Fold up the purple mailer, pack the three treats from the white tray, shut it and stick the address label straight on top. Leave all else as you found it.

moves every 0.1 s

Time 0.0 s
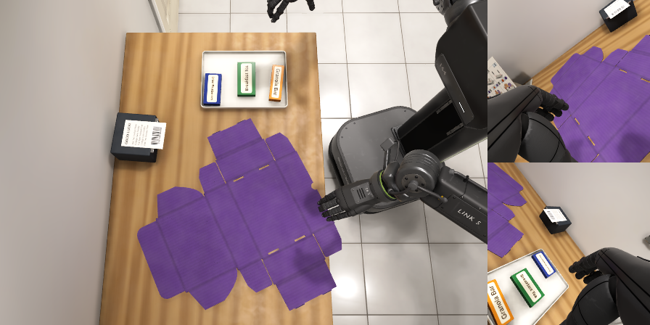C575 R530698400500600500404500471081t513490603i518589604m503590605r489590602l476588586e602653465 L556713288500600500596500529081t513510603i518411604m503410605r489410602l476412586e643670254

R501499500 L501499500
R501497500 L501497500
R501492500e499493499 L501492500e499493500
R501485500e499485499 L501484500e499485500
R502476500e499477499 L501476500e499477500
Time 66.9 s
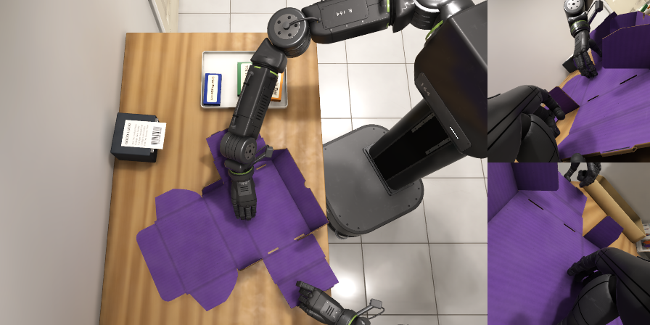C575 R504761296499600497515498401078t513494605i518584605m504585605r490585602l476585588e527695383 L541754236464590525574544449029t513489591i513432591m505463563r491467556l482467550e635688219

L492471515
L490470519
L488470522t501500500
Rt501503501 L486469527501500500500
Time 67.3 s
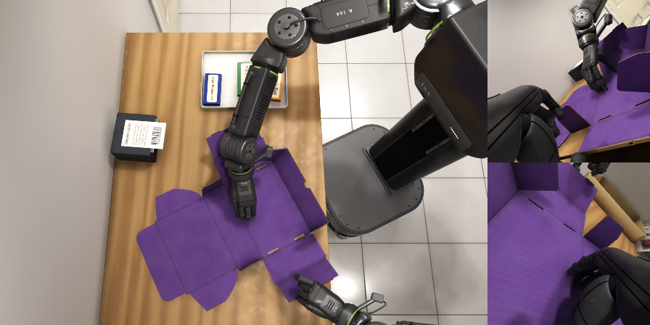C575 R504761296499600498515498401079t513493604i518584605m503585605r490585602l476585588e527695383 L538744241462589526573546450029t513489590i513432591m505463563r491467556l482467550e636684218

L483469531
L481470536500500499500
L478473540499500498500t501500500
L476479544498500497500
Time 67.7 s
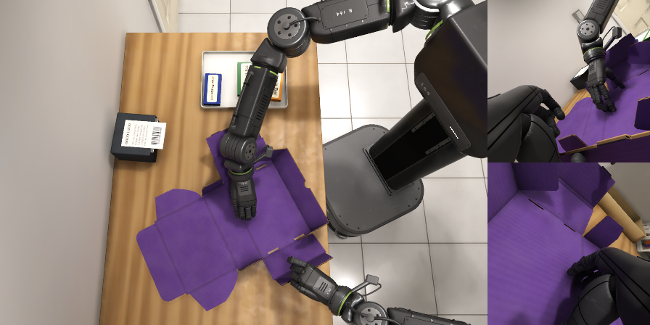C575 R504761296499600498515498401079t513494604i518584605m503585605r490585602l476585588e527694383 L532735252463589526573546450029t514489591i513432591m505463563r491467556l482467550e631677218

Rm498506501 L475485546497500496500
L477491543497500496500
L480496537497500496500t500501500
L487499524498500497500
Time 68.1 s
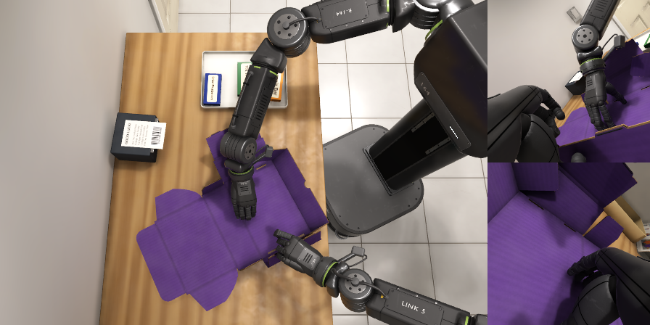C575 R504761296499600498515498401078t513494604i518584605m503585605r490585602l476585588e527694383 L525731266467591523575541448030t514490591i513432591m505463563r491467556l482467550e619668221

L494499510498500497500t499501500
L506497487497500495500
L516493468495500492500
L519480459492500489500
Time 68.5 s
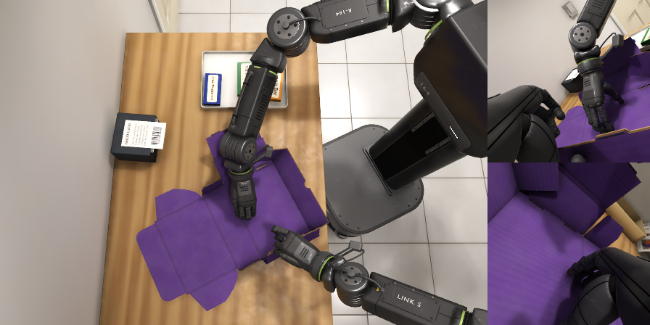C575 R504761296499600498515498401078t513494604i518584605m503585605r490585602l476585588e527694383 L526730265471594520577535447030t513490591i513432591m505463563r491467556l482467550e617663223

L518469461491500487500
Rt500503501 L512471473493500489500
L506482485
L502493494498500497500
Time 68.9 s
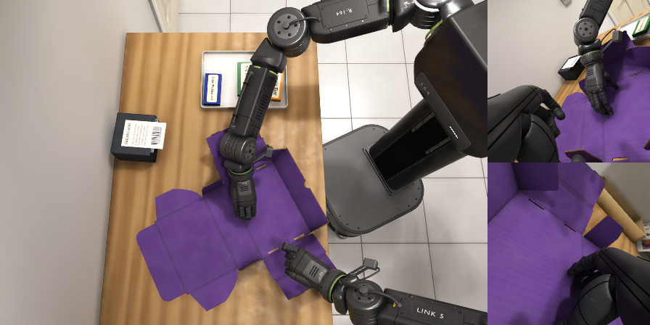C575 R504761296499600498515498401078t513495605i518584605m503585605r490585602l476585588e527694383 L531722255482598513580522445030t513490591i513432591m505463563r491467556l482467550e620649225

Rt500502500m498505501
hold
hold
L498500500
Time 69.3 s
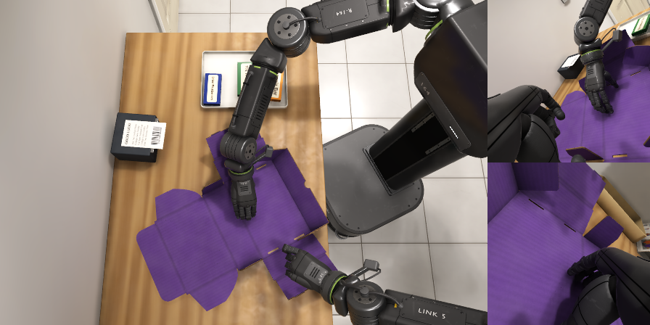C575 R504761296499600498515498401078t513494604i518584605m503585605r490585602l476585588e527694383 L531721255483598512581521444030t513490591i513432591m505463563r491467556l482467550e620648225

Rt500502501m498505501 L495499500500500502500
L488496501499500506500
L480492501498501510500e495506500
L471487502496501515500e492506501
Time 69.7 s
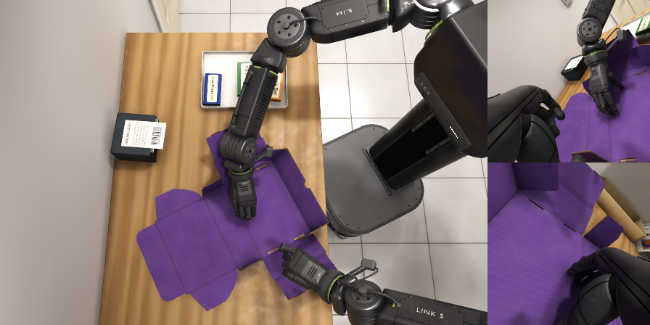C575 R504761296499600498515498401078t513494605i518584605m503585605r490585602l476585588e527694383 L528720255478597511579524444030t513490591i513432591m505463563r491467556l482467550e619649225

L463484501495500519500e488509502
Rm498505501 L456480498492498522500e486510503
L452479495490495524500e484514503
Rm498504501 L449478490486492524500e483515504
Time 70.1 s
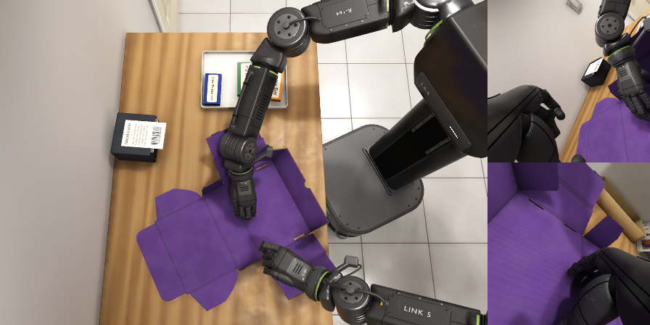C575 R504761296499600498515498401078t513494605i518584605m503585605r490585602l476585588e527694383 L514713254457590503573537442030t513490591i513432591m505463563r491467556l482467550e615651226

L450481485483490521500e480518505
Rt500501500 L454487480481487516500e481521505
L461495477479486510500e479523506
L469504476478486502500e481525506
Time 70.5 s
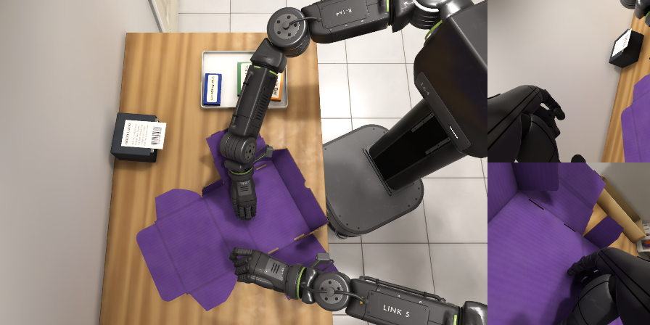C575 R504761296499600498515498401078t513494605i518584605m503585605r490585602l476585588e527694383 L498708248441578480572540444030t513490591i513432591m505463563r491467556l482467550e608657228

L478513479478488494500e481526507
L486521484481492487500e481527508
L494526491485496481500e483530508
L500528495491500477500e485533508
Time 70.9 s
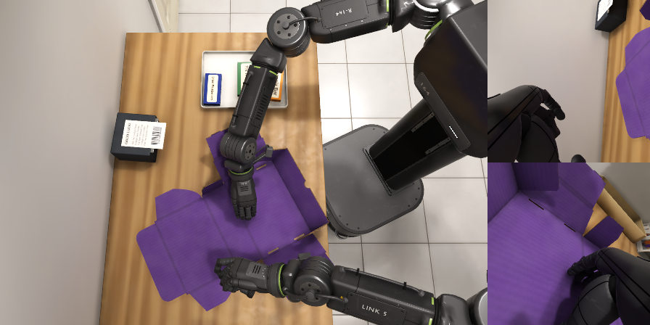C575 R504761296499600498515498401079t513494604i518584605m503585605r490585602l476585588e527694383 L493713242452576457581520445030t513490591i513432591m505463563r491467556l482467550e602665231

L506529501497504475500e486533509
L511528506503510474500e488534509
L515527512507515476500e492530508
L517523516510519480500e494529507
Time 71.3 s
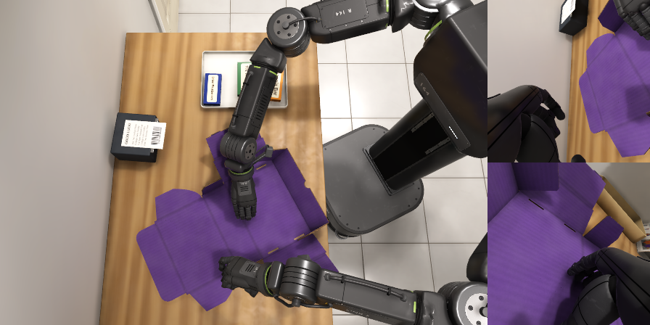C575 R504761296499600498515498401079t513494604i518584605m503585605r490585602l476585588e527694383 L495721242470586458580499441030t513490591i513432591m505463563r491467556l482467550e598676233

Rm498504502 L517519518512520484500e495525507
L515514518512519489500e496521506
L511509515511516493500e497515505
L508506510508511496500e498510503
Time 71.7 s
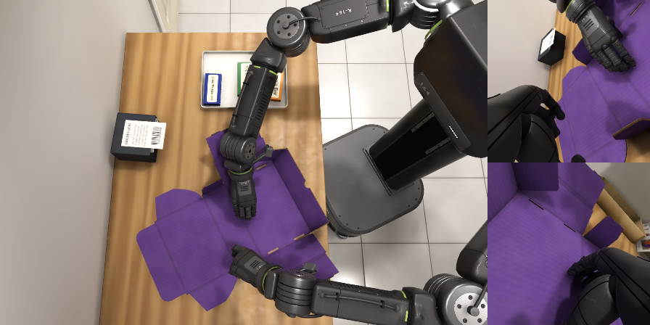C575 R504761296499600497515497401078t513494604i518584605m503585606r490585602l476585588e527694383 L502727250479595477563495423030t513490591i513432591m505463563r491467556l482467550e597683235

L504503506e497508503
L501502502502503499500e499504502
L500501500
Rm498503501
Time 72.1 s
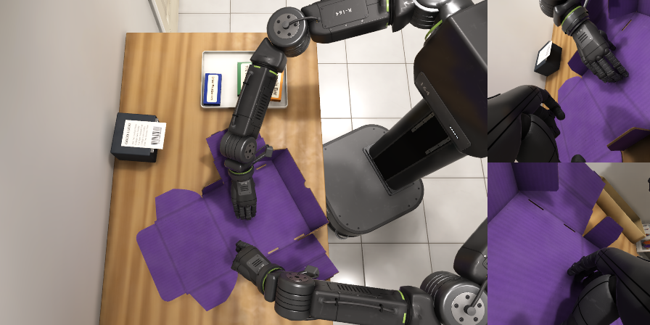C575 R504761296499600497515497401078t513494604i518584605m503585606r490585602l476585588e527694383 L503728251479596482559497419030t513490591i513432591m505463563r491467556l482467550e597685235

hold
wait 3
Rm498503501 Lt500500501i500499502m500500501
Rt501502501 Lt501503507i500494509m500499511r500500503l501501501
Lt502510512i502486513m499489529r500497524l501503512
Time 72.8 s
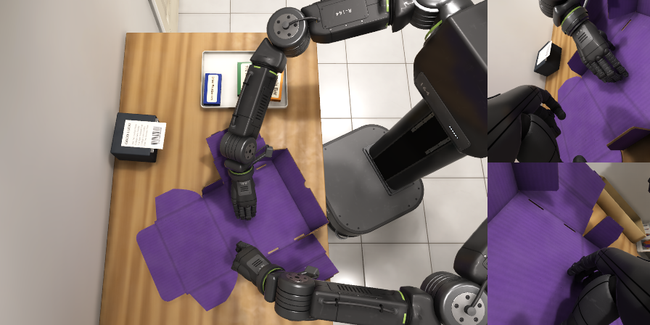C575 R504761296499600498515498401078t513494605i518584605m503585605r490585602l476585588e527694383 L503728251479596482559497419034t513492595i513427597m505464569r491467557l482468551e597685235

Lt500516511i503483510m498464539r498474544l499489534
Lt499517506i504487504m499454531r497453543l494461539
Li504494501m499459515r497451525l493444522
Lt499505500i502498500m500476502r501468505l493454503
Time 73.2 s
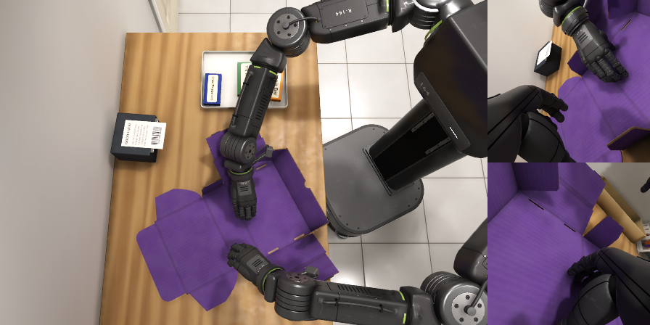C575 R504761296499600498515498401078t513494605i518584605m503585605r490585602l476585588e527694383 L503728251479596482559497419081t513510603i517411604m503418606r488422605l477426591e597685235

Lm500489499r501482498l499479495
Ll501493497
Rt500502500 Lt500499500i500501500m500501500r500496499l501498499
R501505501 L499502500t500494501i500509501m500508500r500506499l501503501
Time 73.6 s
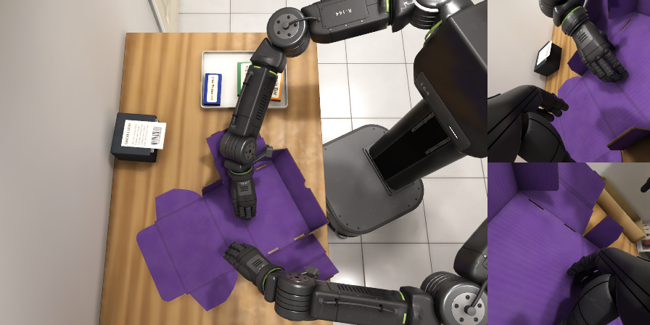C575 R504761296499600498515498401078t513494605i518584605m503585605r490585602l476585588e527694383 L503728251479596482559497419081t513510603i517412604m503412605r489411603l476413586e597685235

R501495502 L499505500t500488501i500515501m500513500r500512500l500508504
R507491500 L500507500t500485501i500514501m500513500r500511500
R517490497 L501508500t500487500i500512500m500512500r500511500l500505503
R527491495t500499500m501499500 L503507500t500488500i500512500m500512500r500511500l500508502
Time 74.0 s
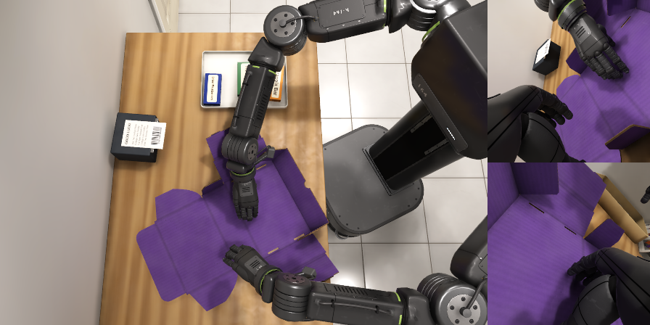C575 R506760295500600500515500401078t513496605i518584605m501588606r490585602l476585588e526692384 L502731251480596482559497419053t513494604i517429605m503428605r490425602l477421590e597685235

R533493495501500500500t500498500m502497499e497488499 L504507501t500487500i500511500m500512500r500511500l500511502
R530498495 L503507501t500487500i500512500m500512500r500512500l500512501
R523504496 L501508501t500489500i500505500m500510500r500512500l500508499
R515509498 L500508501t500497500i500505500m500505500r500506500
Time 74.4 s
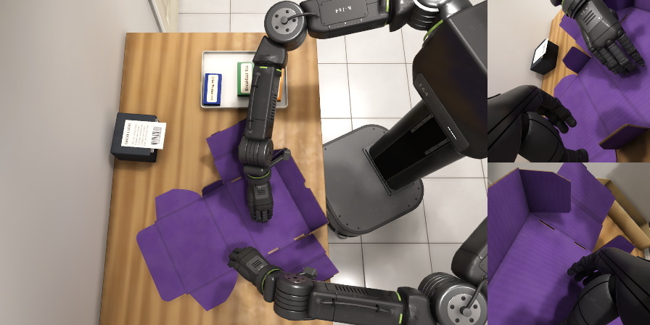C575 R514759294499600501515501401079t513494605i518584605m503585605r490585602l476585588e526689384 L503733251479596482559497419028t513481605i517441605m503440605r490438603l477436593e597687235

R508511499 L500508501t500497500m500503500r500505500l500505499
R505513501 L501508501t500497499i500504499
R503513501 L502508501t501485496i500509498m500504499l500504500
R502513501 L502508501t500497499i500503499m500501500
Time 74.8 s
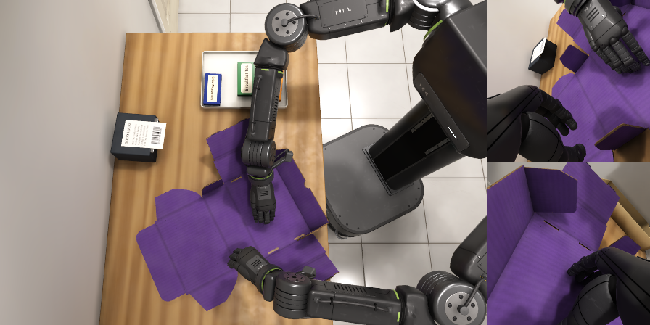C575 R516761293500600499515499401078t512494605i518584605m503585604r490585602l476585588e526691384 L503735251479596482559497419019t513476604i517445605m503443605r490443603l477440592e597688236

R501513501 L501509500t501490497i500505499m500503499
R501512501 L500509499t499507502i500495501m500499501
Rm501501502 L499509499
L499507499
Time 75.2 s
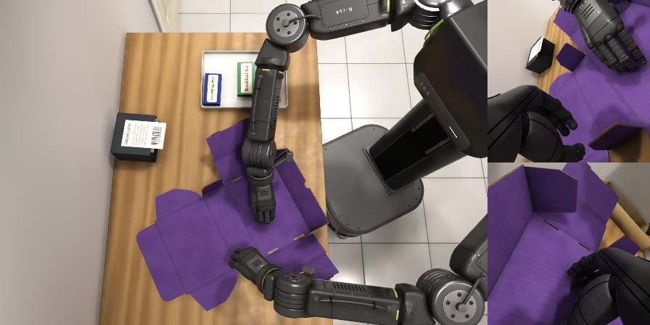C575 R516762293499600498515498401079t512492604i518584606m503584604r490585602l476585588e526691383 L503738251479596482559497419019t512476604i517444605m503444605r490443603l477441592e597690237

Rt500502500m501502503 Lm500499500
Rt500503500
Rm501502503
Ri500501500
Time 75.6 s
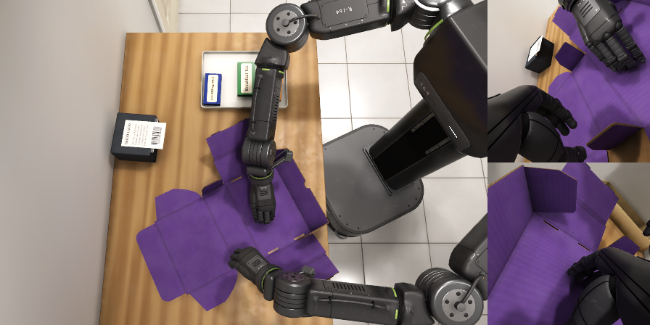C575 R516762293499600498515498401080t513492604i518584606m503584604r490585602l476585588e526692384 L503739251479596482559497419022t512478604i517443605m503443605r490443603l477441592e597690237

Rt500504501m501502503
hold
Rt500505502m501503503
hold
L501501499
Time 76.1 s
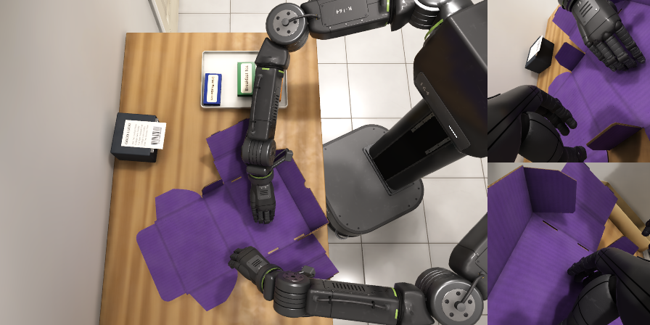C575 R516761293499600497515497401079t513493604i518585605m503584605r490585602l476585588e526692384 L503739251479596482559497419022t512478604i517443605m503443605r490443603l477441592e597690237

Rt500505501
hold
Rm501504502
hold
hold
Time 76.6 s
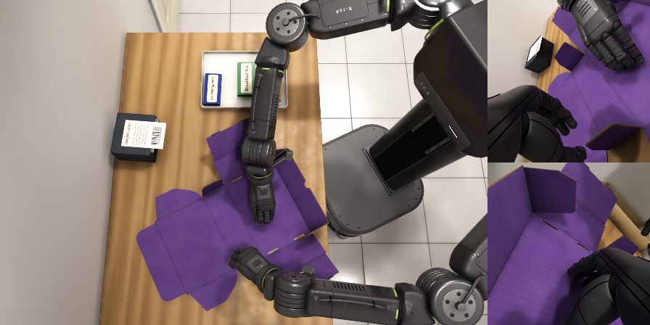C575 R516761293499600497515497401079t513494604i518585605m504584605r490585602l476585588e526692384 L503739251479596482559497419022t512478604i517443605m503443605r490443603l477441592e597690237

Rt500505501 L499510499500499499500
L499520499
L499529500
L499530500
